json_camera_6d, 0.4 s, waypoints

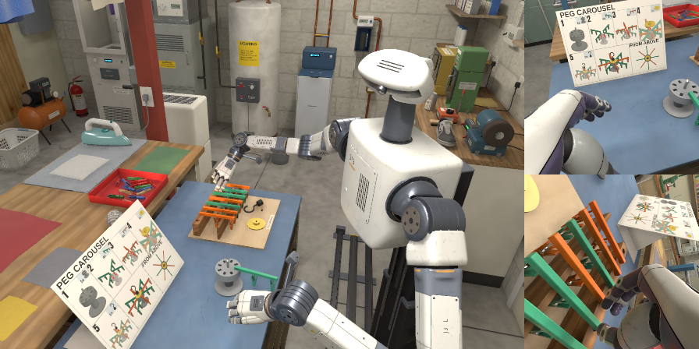R -186 55 1683, -46 71 53, -23 48 -84, 17, tips 15 31 124, 23 63 125, 6 63 125, -10 41 66, -21 39 60. L -13 341 975, 8 50 86, 99 8 -14, 96, tips 15 12 123, 21 -106 124, 4 -106 125, -13 -107 122, -28 -104 102. Base. Camera 1016, 1 -86 -51
{"right": {"position": [-0.186, 0.055, 1.683], "rotation": [0.857, 0.513, 0.058, -0.232, 0.484, -0.844], "gripper": 0.017, "thumb": [0.015, 0.031, 0.124], "index": [0.023, 0.063, 0.125], "middle": [0.006, 0.063, 0.125], "ring": [-0.010, 0.041, 0.066], "little": [-0.021, 0.039, 0.060]}, "left": {"position": [-0.013, 0.341, 0.975], "rotation": [0.137, -0.864, 0.484, 0.988, 0.081, -0.135], "gripper": 0.096, "thumb": [0.015, 0.012, 0.123], "index": [0.021, -0.106, 0.124], "middle": [0.004, -0.106, 0.125], "ring": [-0.013, -0.107, 0.122], "little": [-0.028, -0.104, 0.102]}, "base": [0.000, 0.000, 0.000]}

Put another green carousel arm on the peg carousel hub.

{"right": {"position": [-0.186, 0.081, 1.700], "rotation": [0.855, 0.514, 0.062, -0.236, 0.494, -0.837], "gripper": 0.017, "thumb": [0.014, 0.031, 0.124], "index": [0.023, 0.062, 0.125], "middle": [0.006, 0.063, 0.125], "ring": [-0.010, 0.041, 0.065], "little": [-0.021, 0.039, 0.060]}, "left": {"position": [-0.013, 0.341, 0.975], "rotation": [0.137, -0.865, 0.483, 0.987, 0.082, -0.135], "gripper": 0.096, "thumb": [0.015, 0.012, 0.123], "index": [0.021, -0.106, 0.124], "middle": [0.004, -0.106, 0.125], "ring": [-0.013, -0.107, 0.122], "little": [-0.028, -0.104, 0.102]}, "base": [0.000, 0.000, 0.000]}
